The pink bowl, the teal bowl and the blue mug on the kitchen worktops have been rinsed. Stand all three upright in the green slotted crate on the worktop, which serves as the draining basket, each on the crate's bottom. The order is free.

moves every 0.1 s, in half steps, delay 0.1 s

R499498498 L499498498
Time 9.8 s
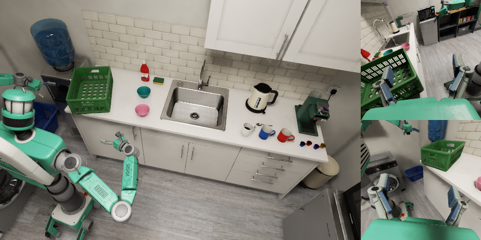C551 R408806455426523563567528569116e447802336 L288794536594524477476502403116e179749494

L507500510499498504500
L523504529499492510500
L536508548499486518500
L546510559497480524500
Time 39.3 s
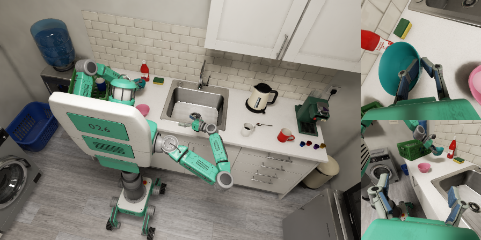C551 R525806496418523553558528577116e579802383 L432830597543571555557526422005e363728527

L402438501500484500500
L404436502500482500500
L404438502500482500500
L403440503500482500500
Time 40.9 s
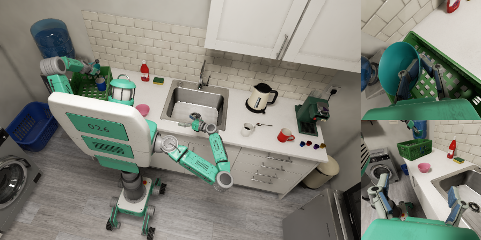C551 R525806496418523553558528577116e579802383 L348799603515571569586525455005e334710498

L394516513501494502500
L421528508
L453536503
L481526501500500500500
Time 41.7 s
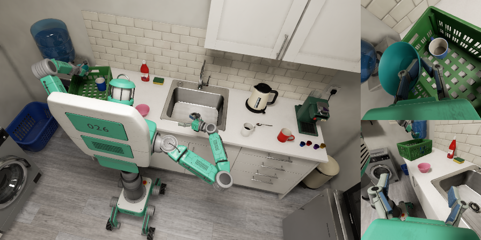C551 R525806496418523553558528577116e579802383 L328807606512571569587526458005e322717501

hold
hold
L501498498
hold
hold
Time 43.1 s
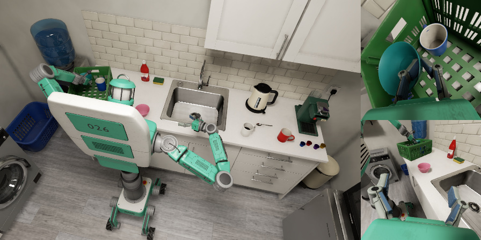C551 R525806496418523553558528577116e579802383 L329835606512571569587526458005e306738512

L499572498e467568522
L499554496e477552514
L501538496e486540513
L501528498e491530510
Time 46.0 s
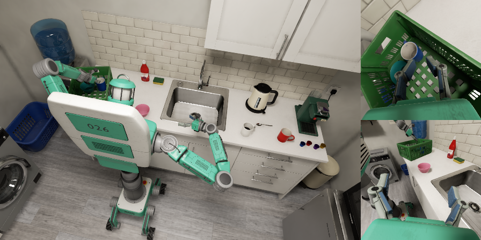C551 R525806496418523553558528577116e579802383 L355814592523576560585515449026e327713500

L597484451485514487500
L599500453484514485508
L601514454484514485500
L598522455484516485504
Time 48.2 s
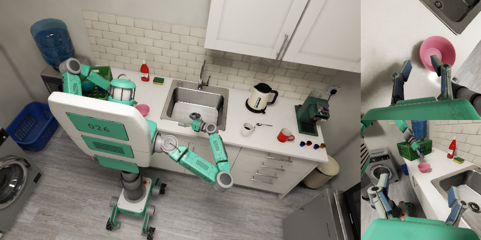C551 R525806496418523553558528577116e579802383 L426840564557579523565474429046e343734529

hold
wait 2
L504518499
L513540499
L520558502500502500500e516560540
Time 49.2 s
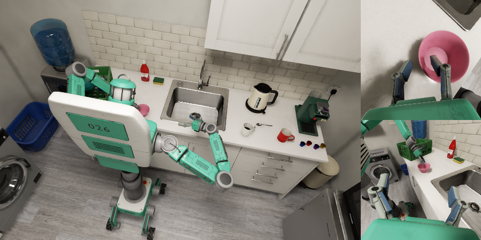C551 R525806496418523553558528577116e579802383 L432855565556579522565474429024e346749539

L501506498502500501476
hold
hold
hold
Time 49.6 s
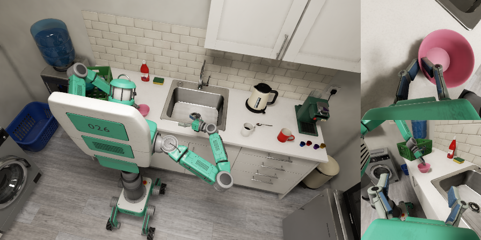C551 R525806496418523553558528577116e579802383 L432856565556579523565475428005e346751539

hold
L497480497
L496458499
L494434500
L485420500
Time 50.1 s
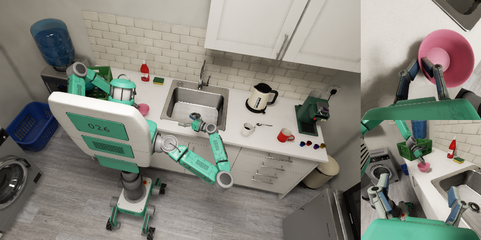C551 R525806496418523553558528577116e579802383 L432852565556579523565475428005e347743536

L461414505
L439416510
L418426516499494498500
L408436517500488500500
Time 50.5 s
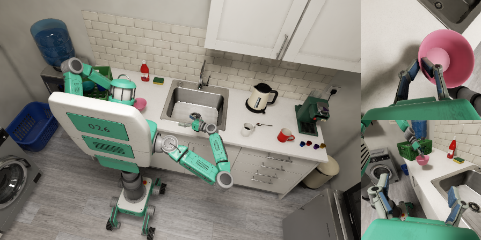C551 R525806496418523553558528577116e579802383 L424835566556579523565475428005e344726523

L401442517500484500500
L403444518500482500500
L403444520500478500500
L403442520499476502500
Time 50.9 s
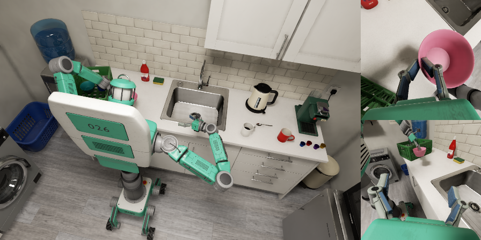C551 R525806496418523553558528577116e579802383 L404823570554579530573474436005e337716510

L403442520499476502500
L403444520499476502500
L401446519500474500500e503470447
L400446521500472500500e506474450
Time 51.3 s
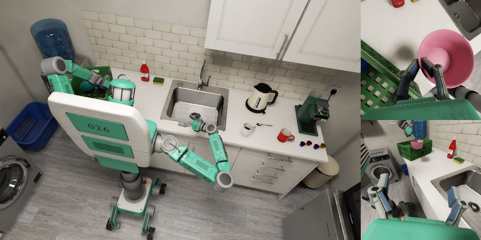C551 R525806496418523553558528577116e579802383 L385812574548579538583474450005e337708497

L398448523500474500500e510478457
L397452525499474502500e516482467
L399456525499474502500
L397462526500476500500
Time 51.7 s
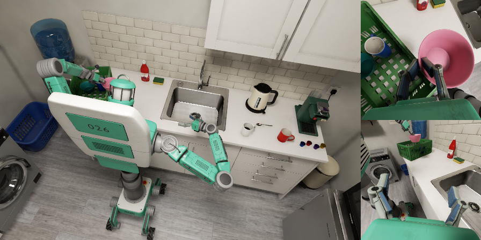C551 R525806496418523553558528577116e579802383 L365802579540579546590474466005e338704489

L394472530500478500500
L394486534500480500500
L401510540499482502500
L409532542499484502500
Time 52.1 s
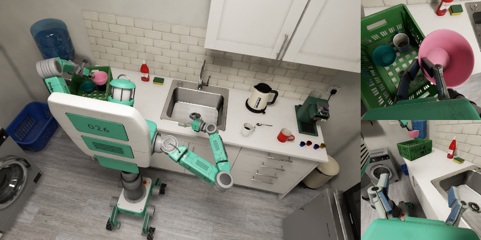C551 R525806496418523553558528577116e579802383 L344798586533579551594474480005e336706491

L435546531500488500500
L462546516
L484528504
hold
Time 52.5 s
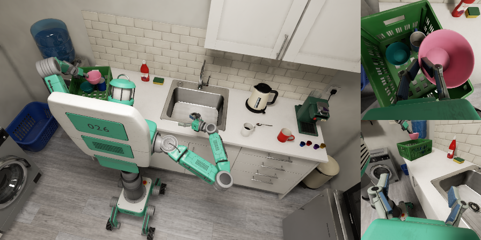C551 R525806496418523553558528577116e579802383 L332807592529580553596474486005e330711498

L501498496
hold
L501502498
L501520498
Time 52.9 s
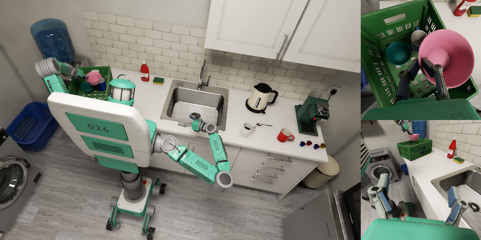C551 R525806496418523553558528577116e579802383 L333807592529580553596474486005e330711498

L501546498
L501574498502500501500
L499594498
L499604498
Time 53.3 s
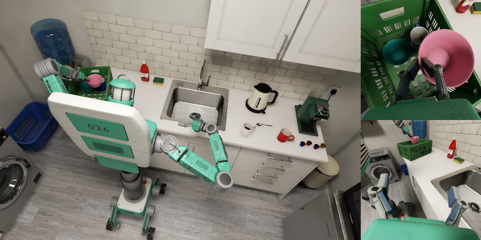C551 R525806496418523553558528577116e579802383 L333819592529579554596475486005e321719503

L499604498
L499600498
L497592497
L497572497
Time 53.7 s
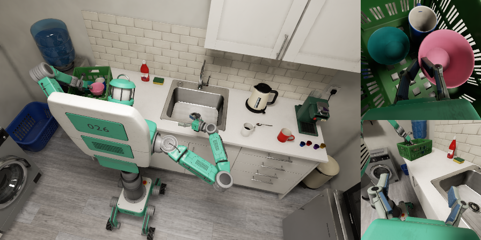C551 R525806496418523553558528577116e579802383 L333840592529579554596475486005e306735509

L499554498
L501538496
L501528496
L501514498
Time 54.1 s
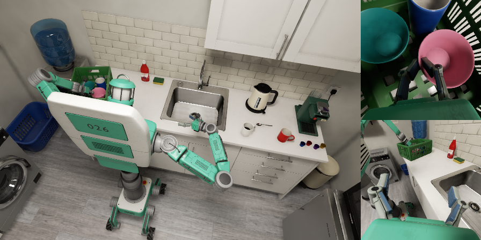C551 R525806496418523553558528577116e579802383 L333852592529579554596475486005e300745511

hold
hold
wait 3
L501496496
hold
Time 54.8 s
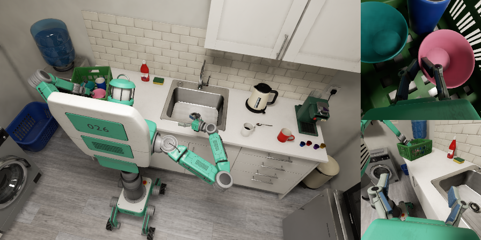C551 R525806496418523553558528577116e579802383 L333853592529579554596475486005e300745511

hold
hold
L501498498500500500520
hold
hold
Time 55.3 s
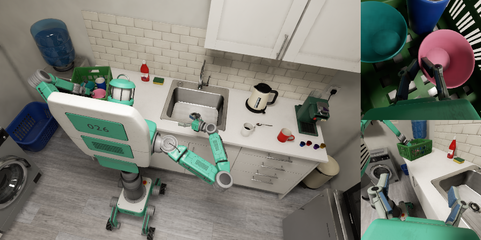C551 R525806496418523553558528577116e579802383 L333853592529579554596475486005e300745511

hold
hold
hold
hold
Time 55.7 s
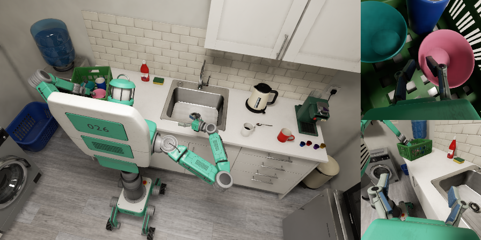C551 R525806496418523553558528577116e579802383 L333853592529579554596475486026e300745511

hold
L496486499
L492466500
L487442496
L482422489
L478406475
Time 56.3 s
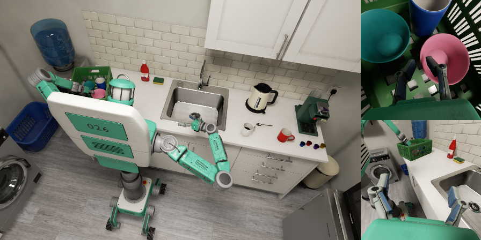C551 R525806496418523553558528577116e579802383 L331846592529579554596475486026e304736508

L477398458e537414442
L475400443
L472404432
L469408427
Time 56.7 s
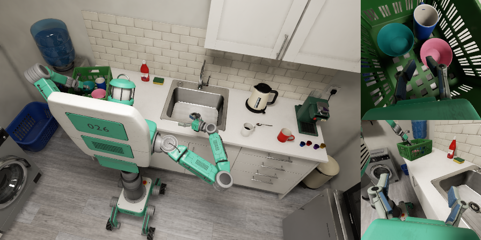C551 R525806496418523553558528577116e579802383 L327826583529579554596475486026e311719494

L470412423e580422438
L472422430e610428465
L478432446e611444484
L487456465e576470495
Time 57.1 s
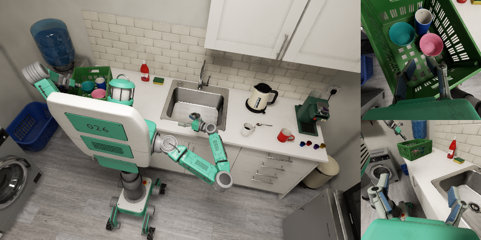C551 R525806495418523553558528577116e579802383 L320809568529579554596475486026e329705483

L492480483e537488502
Le511498505
L496500499
hold
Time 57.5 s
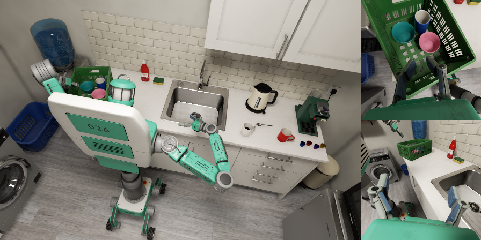C551 R525806496418523553558528577116e579802383 L320805565528579554596475486026e333704483

L499498498500500500540
L499498498500500500540
L499498498500500500540
L499498498500500500540
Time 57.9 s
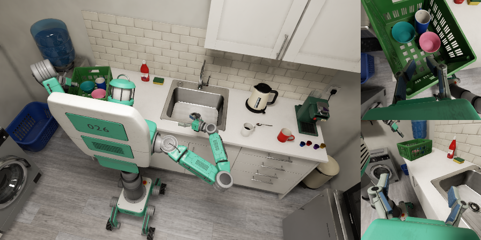C551 R525806496418523553558528577116e579802383 L319805565528579554596475486042e333703483

L499498498500500500540
L498498499500500500540
L498498499500500500537
hold
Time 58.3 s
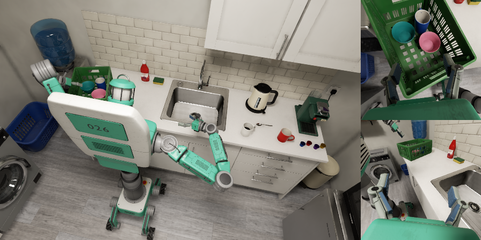C551 R525806496418523553558528577116e579802383 L320805565528580554596475486115e334703483

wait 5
L497498497
L495500496
hold
hold
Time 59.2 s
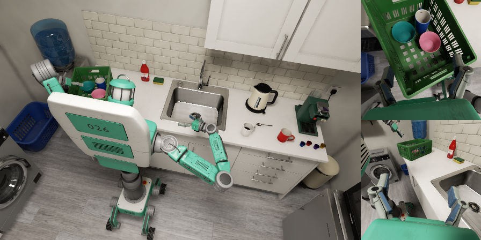C551 R525806496418523553558528577116e579802383 L319806565528580554596475486116e333704483

hold
hold
hold
hold
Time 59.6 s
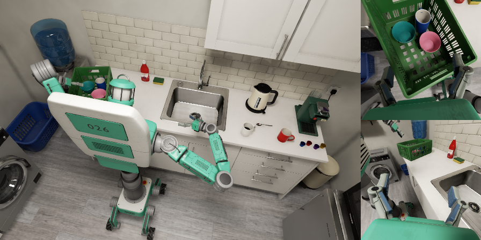C551 R525806496418523553558528577116e579802383 L319806565528580554596475486116e333704483

hold
hold
hold
hold
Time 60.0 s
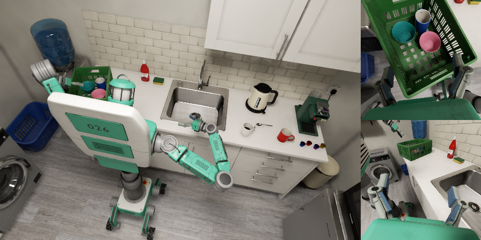C551 R525806496418523553558528577116e579802383 L319806565528580554596475486116e333704483

done
